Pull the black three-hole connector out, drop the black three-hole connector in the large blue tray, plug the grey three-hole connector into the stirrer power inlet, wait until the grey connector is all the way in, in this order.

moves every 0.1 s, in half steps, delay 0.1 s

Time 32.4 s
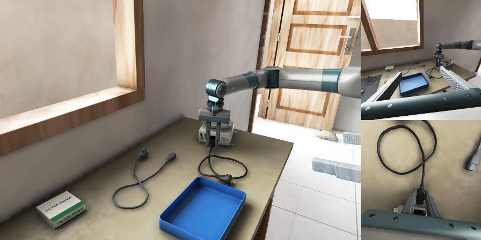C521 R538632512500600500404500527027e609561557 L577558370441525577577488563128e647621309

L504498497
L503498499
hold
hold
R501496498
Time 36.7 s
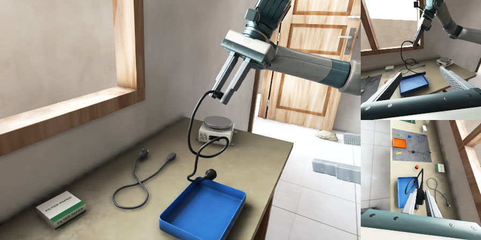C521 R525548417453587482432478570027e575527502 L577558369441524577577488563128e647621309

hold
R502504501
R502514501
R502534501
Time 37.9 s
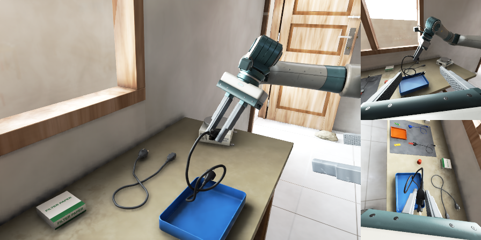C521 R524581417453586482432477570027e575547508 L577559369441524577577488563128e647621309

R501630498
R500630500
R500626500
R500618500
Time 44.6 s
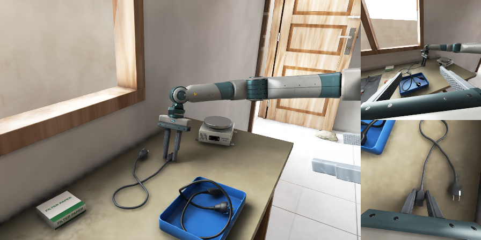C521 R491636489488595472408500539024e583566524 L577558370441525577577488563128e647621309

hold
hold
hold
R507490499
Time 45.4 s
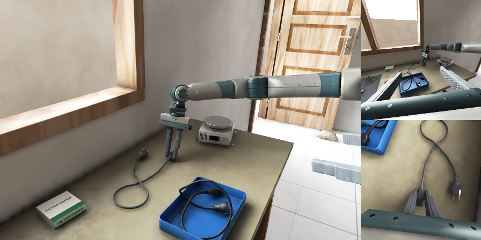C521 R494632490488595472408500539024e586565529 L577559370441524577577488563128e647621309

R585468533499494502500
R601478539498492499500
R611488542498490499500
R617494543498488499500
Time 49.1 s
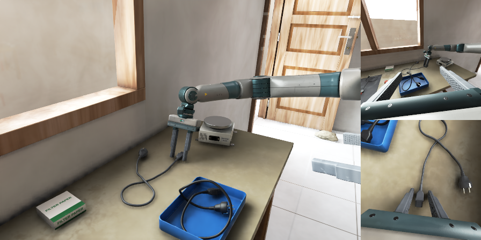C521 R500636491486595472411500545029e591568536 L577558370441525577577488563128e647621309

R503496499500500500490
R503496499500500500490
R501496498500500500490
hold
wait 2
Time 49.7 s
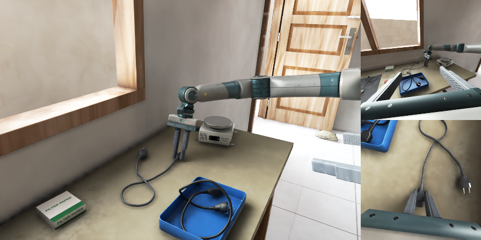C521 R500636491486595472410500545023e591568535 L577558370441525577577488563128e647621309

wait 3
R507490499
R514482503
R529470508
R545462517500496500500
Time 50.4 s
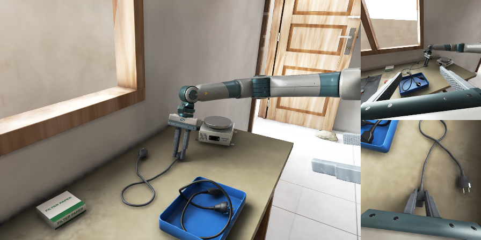C521 R501634491486595472411500545023e592567537 L577559370441525577577488563128e647621309

R567462528500492500500
R585468535500488500500
R600480541498486499500
R610488544498484499500
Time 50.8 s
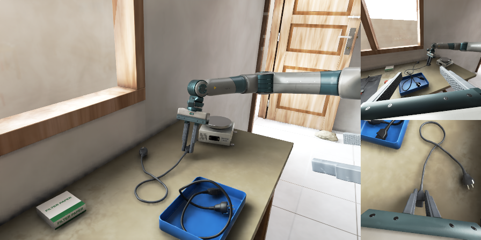C521 R514629497487595472408499540023e601564549 L577558370441524577577488563128e647621309

R611494546498484499500
R608496547498484499500
R594498549498486499500
R576498548498490499500
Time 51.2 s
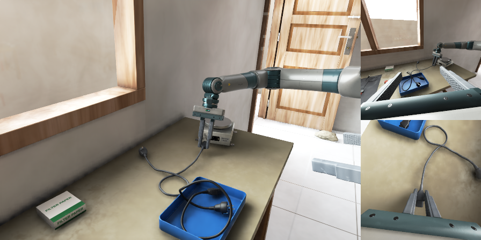C521 R531629505489595470405499532023e615561562 L577558370441524577577488563128e647621309

R551500545
R533502540498496499500
R518502530
R511500522
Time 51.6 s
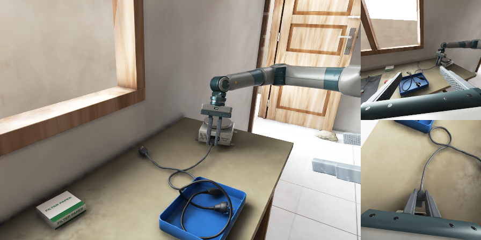C521 R538629512490595469404500529023e622559567 L577558370441525577577488563128e647621309

R505498512
hold
hold
hold
R504498505501500498500
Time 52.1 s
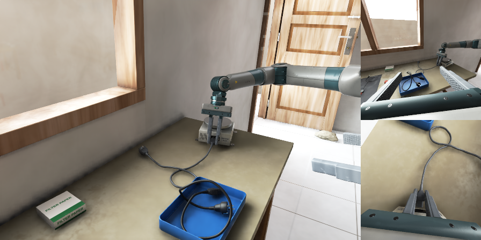C521 R538629513490595469404500529023e623558567 L577558370441525577577488563128e647621309

R506498510
R507498517
R508496520
R507496517
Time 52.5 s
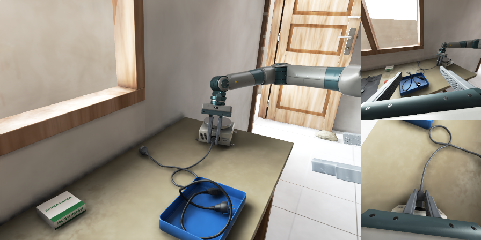C521 R539630516491595469404500529023e624558568 L577558370441525577577488563128e647621309

R505496512
R504498509
hold
hold
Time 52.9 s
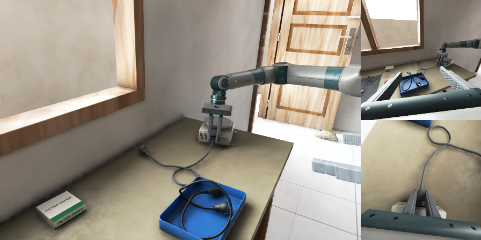C521 R539629518491595469404500529023e625558568 L577558370441525577577488563128e647621309

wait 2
R504496505
R508496511503498499500
R510496521
R512496529505500498500
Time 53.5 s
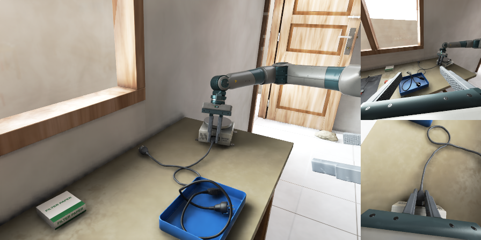C521 R539630518491595469404500528023e625558569 L577559370441525577577488563128e647621309

R514496539507500499500
R515496541508500497500
R515496544 L504498500
R517498549511502497500 L503498504
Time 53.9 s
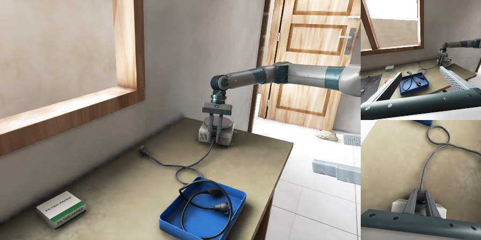C521 R540630520492595469404500527023e626557569 L577559369440524576576488563128e647621309

L503496506
R515498537510502498500
R511498526505502498500
R509496514503502499500
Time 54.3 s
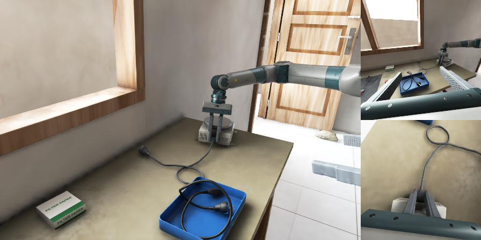C521 R540629521491595470404500527023e627557570 L577559369441524577577488563128e647620309

R505496503501502498500
R504496497501502498500
R503496495
hold
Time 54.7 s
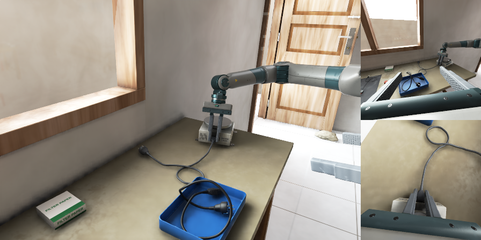C521 R540629521491595469404500527023e627557570 L577558370441525577577488563128e647620309

hold
hold
R504496493500502500531
hold
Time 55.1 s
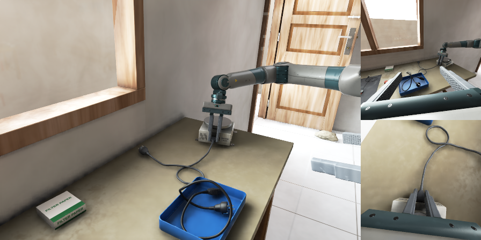C521 R540629521491595469404500528023e626557569 L577558370441525577577488563128e647621309

hold
hold
R501494503
R503486506
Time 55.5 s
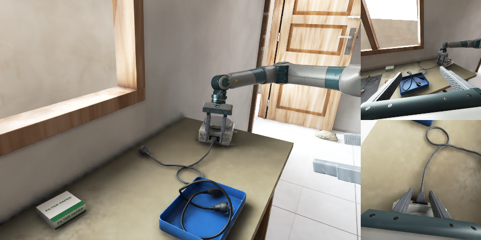C521 R540629519491595469404500528054e626557569 L577558369440525576576488563128e647621309

R506468505 L503498504
R507448504
R510426498502500505500
R515408492504500509500
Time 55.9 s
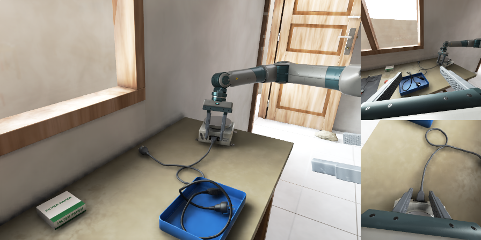C521 R540624520491595469404500529054e627555570 L577558370441525577577488563128e647621309

R523394485507500517500
R532386478509500522500
R538386475509500527500
R537394472509500527500
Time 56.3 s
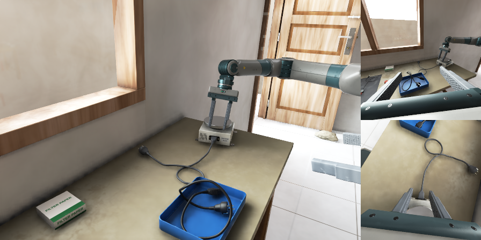C521 R544607518481594473405489528054e634550574 L577558370441524577577488563128e647621309

R533412476507500522500
R523436482505498516500
R515458488503498511500
hold
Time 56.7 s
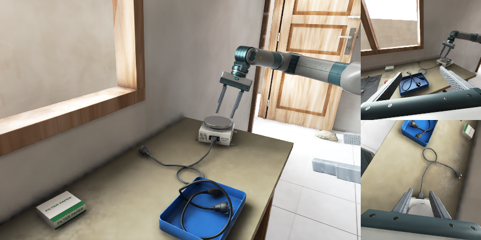C521 R549593514469592477407476527054e640546576 L577558370441524577577488563128e647621309

hold
hold
hold
hold
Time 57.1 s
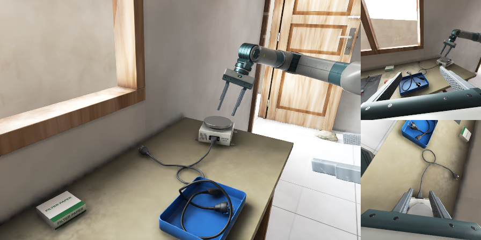C521 R549592514468592477407474527054e640546576 L577558370441525577577488563128e647621309

hold
hold
hold
hold
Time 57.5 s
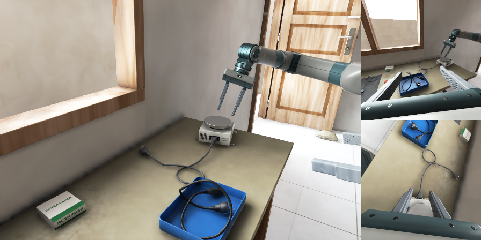C521 R549592514468592477407474527054e640546576 L577558370441525577577488563128e647621309

hold
hold
hold
hold
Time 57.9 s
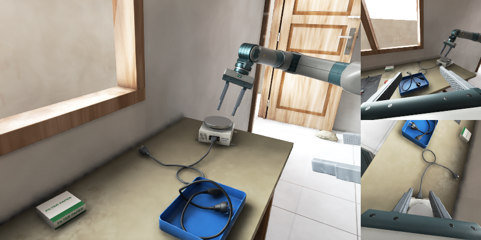C521 R549592514468592477407474527054e640546576 L577558370441525577577488563128e647621309

hold
hold
hold
hold
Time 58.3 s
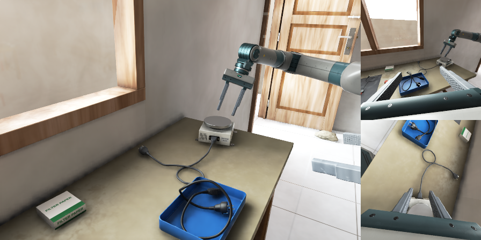C521 R549592514468592477407474527054e640546576 L577558370441525577577488563128e647621309

done
